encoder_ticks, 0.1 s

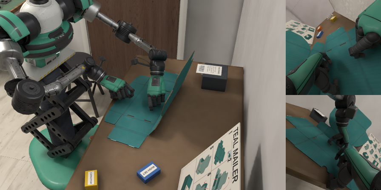R joints 77 35 -102 125 8 -82 94, 438 -3 6, 28 4 -96, 95 15 28, 30, tips 16 15 107, 16 78 108, 6 43 75, -10 40 66, -21 39 60. L joints 58 22 -50 78 68 -68 -33, 569 22 1, 1 0 -100, -36 93 -1, 32, tips 15 -15 108, 15 -80 109, 6 -43 74, -10 -41 66, -21 -39 60. Torso joints 227. Base. Camera 1012 -870 861, -38 68 -63, 88 47 -2
2929,2443,887,3473,2137,1118,3120,30,16,15,107,16,78,108,6,43,75,-10,40,66,-21,39,60,2706,2301,1482,2932,2821,1279,1672,32,15,-15,108,15,-80,109,6,-43,74,-10,-41,66,-21,-39,60,227,0,0,2048

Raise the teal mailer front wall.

2925,2445,881,3473,2088,1119,3134,15,17,19,105,16,77,107,6,43,75,-10,40,67,-21,39,60,2698,2297,1477,2921,2821,1283,1665,37,18,-12,111,15,-83,111,6,-43,75,-10,-41,66,-21,-39,59,226,0,0,2048
